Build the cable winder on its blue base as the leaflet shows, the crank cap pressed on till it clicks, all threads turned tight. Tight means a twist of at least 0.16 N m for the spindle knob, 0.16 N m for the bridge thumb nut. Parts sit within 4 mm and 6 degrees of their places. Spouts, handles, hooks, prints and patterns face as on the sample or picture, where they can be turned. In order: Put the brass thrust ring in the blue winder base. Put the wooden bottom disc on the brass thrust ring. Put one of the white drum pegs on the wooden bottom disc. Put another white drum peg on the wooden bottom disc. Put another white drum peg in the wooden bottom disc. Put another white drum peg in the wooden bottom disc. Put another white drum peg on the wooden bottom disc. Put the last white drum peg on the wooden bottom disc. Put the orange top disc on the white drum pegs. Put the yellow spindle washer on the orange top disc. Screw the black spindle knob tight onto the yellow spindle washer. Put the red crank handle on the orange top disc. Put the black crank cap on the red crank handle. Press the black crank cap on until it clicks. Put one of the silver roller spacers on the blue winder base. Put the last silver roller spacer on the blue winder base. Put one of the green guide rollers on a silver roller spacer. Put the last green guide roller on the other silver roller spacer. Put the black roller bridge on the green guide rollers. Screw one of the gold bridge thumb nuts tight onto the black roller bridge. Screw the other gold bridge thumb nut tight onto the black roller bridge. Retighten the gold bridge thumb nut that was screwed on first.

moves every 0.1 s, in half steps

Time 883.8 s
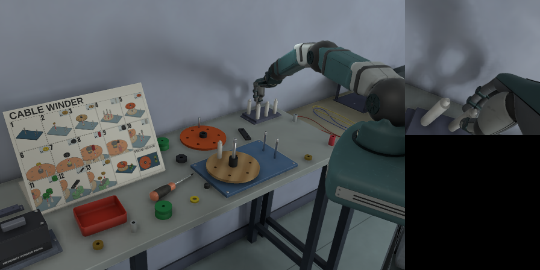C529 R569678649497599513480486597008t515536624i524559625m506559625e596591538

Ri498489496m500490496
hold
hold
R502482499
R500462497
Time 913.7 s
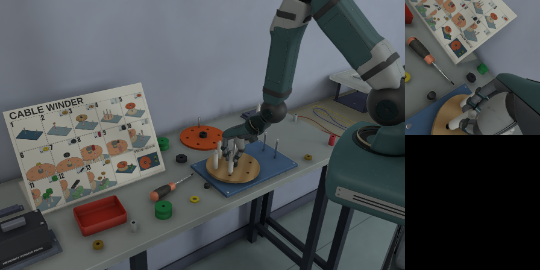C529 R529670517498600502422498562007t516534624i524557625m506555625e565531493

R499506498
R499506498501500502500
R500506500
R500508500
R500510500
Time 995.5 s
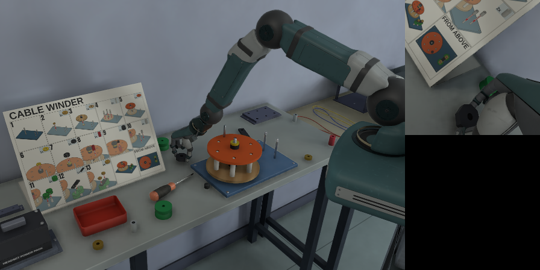C529 R487689546500600500421500561022t515520624i515571625m507543565e549562504

R507430499
R515414495m500501498
R525402492500502500500
R539398488
R552402484499504498500
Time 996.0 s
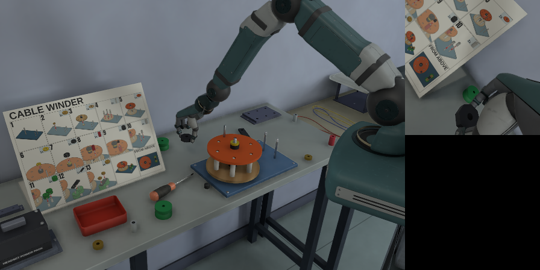C529 R492666545500600501421499562022t515520624i515571625m507544563e558542498

R567418480499506498500
R584438475499508498500
R597462472499508498500
R605486469500510500500
R600502470500510500500
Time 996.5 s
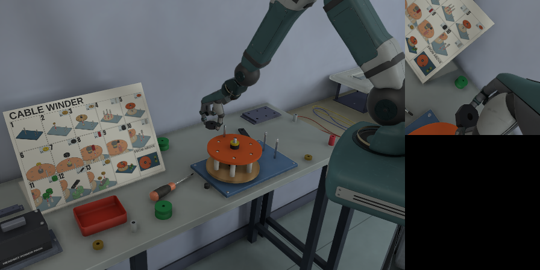C529 R515652538499600500426499567022t515520624i515571625m507544563e573524491

R589508474499508498500
R570512480499508498500
R551512488499506498500
R532512494
R516510497
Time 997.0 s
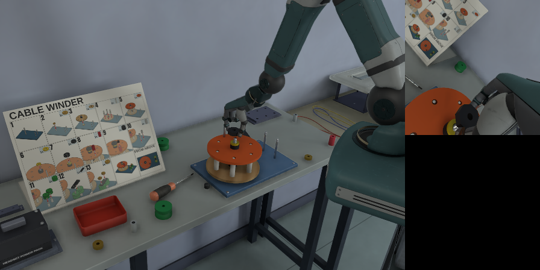C529 R531654533500600500430500571022t515520624i515571625m507544563e578521490

R507506499
R503502500
hold
R500500500500500500500
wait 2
R501504502
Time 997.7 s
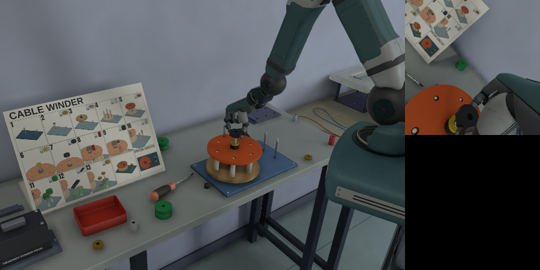C529 R532655532500600500430500571022t515520624i515571625m507544563e578521491

R501506502
R500508500
R502508499
R502510499
R500510500
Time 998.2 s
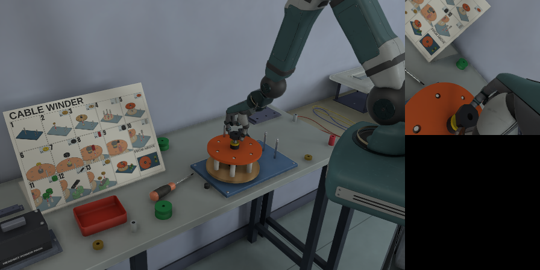C529 R533658532500600500430500571022t515520624i515571625m507544563e577522492

R500510500
R500508500
R500504500
hold
hold
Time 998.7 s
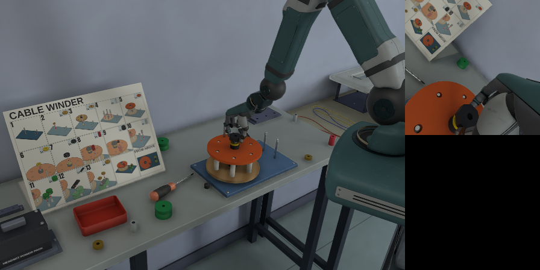C529 R532659532500600500430500571022t515520624i515571625m507544563e576524493

R502494499503494497500t501508499i501492499
R500490497508486494500t500503500i500497500
R500492497509482492500t500499500i500501500
R500494497509482492500t499496500i500502500
R499498496509482492500t499495500i500504500
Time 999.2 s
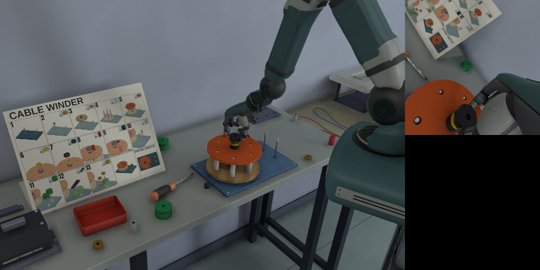C529 R533658532506600507421500562026t516518624i515574626m507544563e576523492

R498500491509482492500t499494500i500506499m500499505
R500500463506482495500t500497500m500499506
R502500443502486499500t500499500i500502500m500500506
R507500481500498500500m500500506
R516500534500510500500m500500505
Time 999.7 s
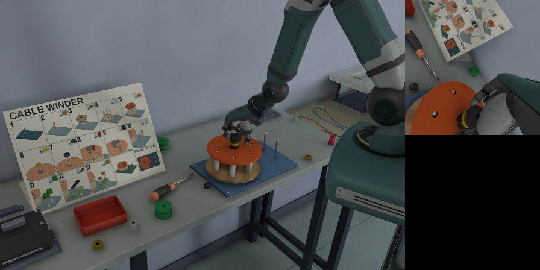C529 R533658527508599512416500554033t515514624i516581626m507543571e576522489

R538500554500518500500m499500504
R554502548500520500500
R512500548500510500500i500493500m500500501
R454500547500500500500
R444502508500492500500i500499500
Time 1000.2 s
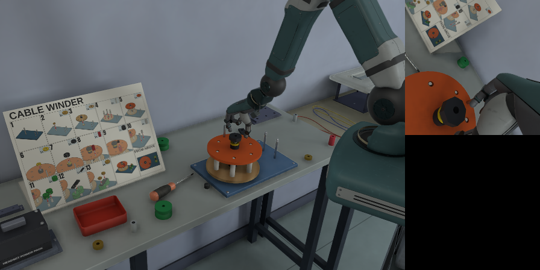C529 R533658539508599511420500560031t515514624i515578626m506543574e577524494

R465500462500486500500i500501500
R462498446500484500500
R450498453500484500500t505504501
R489500454t505507500
R548500454500500500500t503508500
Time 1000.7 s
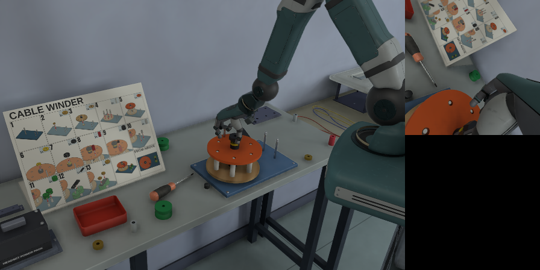C529 R528658526508599512414501551031t516515625i515579626m506543574e573523489

R556498492501508502500t500503500
R535500538501514502500t499499500
R538504554500518500500
R554504548499520498500
R513500549499510498500i499494500
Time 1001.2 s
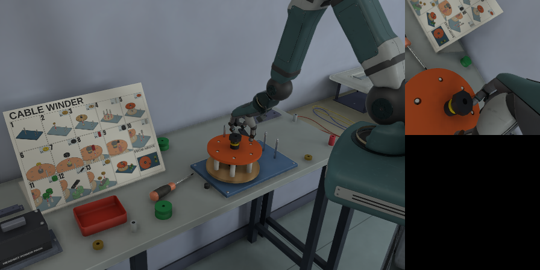C529 R540658534508599511421500562032t516515625i515581626m506543574e578522493

R457498548500500500500i500494499
R444500508500492500500i500499500
R463500463500486500500
R460498447500482500500
R450498453501484502500t505504500
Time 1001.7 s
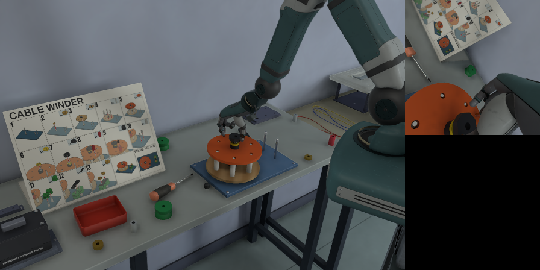C529 R528658531508599512415500553037t513508624i515579626m506543574e574524492

R491500452t505507500
R546502453500500500500t503508500
R556498492500508500500t500503500
R537500540500514500500t499500500
R538502554499518498500
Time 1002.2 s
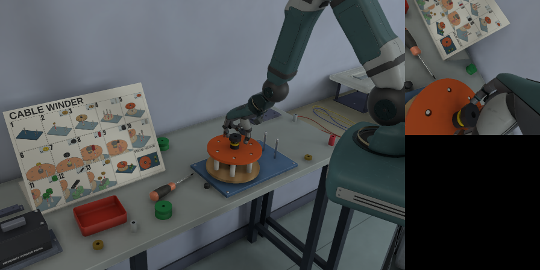C529 R534658530507599512418499557032t516516624i516583626m506543574e576522491

R553502547499518498500
R515500548i499494499
R457500548500500500500i500494499
R442502510500490500500i500499500
R463500463502486499500i500501500
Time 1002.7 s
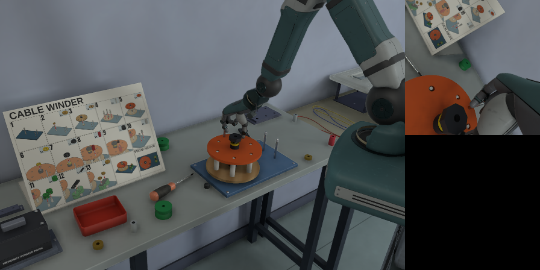C529 R531659537508599511419500558033t511512624i515578625m506543574e576524494

R462498446501484502500
R450498453501484502500t506504500
R489500454t505507500
R546502453500500500500t503508500
R558498490498508501500t500503500
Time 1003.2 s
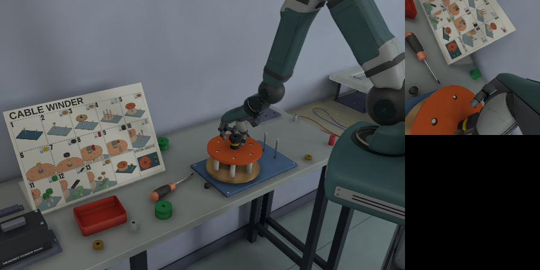C529 R532659525507599512415500552030t516516624i515578625m506543574e574522489

R538498538500514500500t499500500
R538502554499518498500
R559504544499520498500t499499500
R552500524i500494500
R525498508500506500500i500494500
